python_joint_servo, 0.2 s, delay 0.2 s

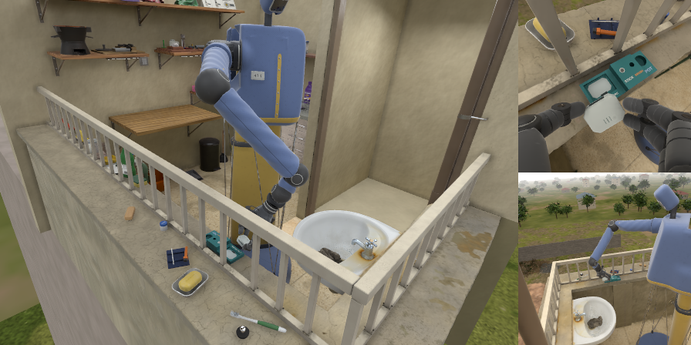R joints 88 5 -133 84 -78 0 -13, 712 -141 894, -6 -51 -86, -100 -3 8, 58, tips 0 -42 168, 15 36 163, -15 41 169. Torso joints 934. Base. Camera 1724 -234 1693, -89 12 -43, 11 99 5
arm.servo_j([1.535, 0.094, -2.314, 1.474, -1.358, -0.003, -0.220])
arm.gripper.move(0.058)
arm.move_thumb(0.000, -0.042, 0.168)
arm.move_index(0.015, 0.036, 0.163)
arm.move_middle(-0.015, 0.041, 0.169)
torso.move(0.934)
base.move(0.000, 0.000, 0.000)

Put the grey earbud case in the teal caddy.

arm.servo_j([1.513, 0.067, -2.330, 1.428, -1.377, 0.015, -0.260])
arm.gripper.move(0.056)
arm.move_thumb(0.000, -0.041, 0.167)
arm.move_index(0.015, 0.037, 0.163)
arm.move_middle(-0.015, 0.040, 0.168)
